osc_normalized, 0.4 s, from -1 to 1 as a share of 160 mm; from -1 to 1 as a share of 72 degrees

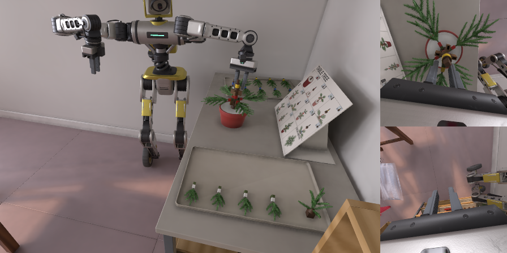R 396 -252 1014, -2 -16 -99, -99 12 0, 25. L 418 426 966, 15 -9 -98, -51 -86 0, 25. Base. Camera 1374 242 1376, -83 -4 -56, -5 100 1

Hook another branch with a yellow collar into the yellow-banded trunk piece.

[0.000, 0.000, 0.000, 0.000, 0.000, 0.000, 0.54, -0.003, 0.004, 0.031, 0.000, 0.000, 0.000, 0.54, 0.000, 0.000, 0.000]
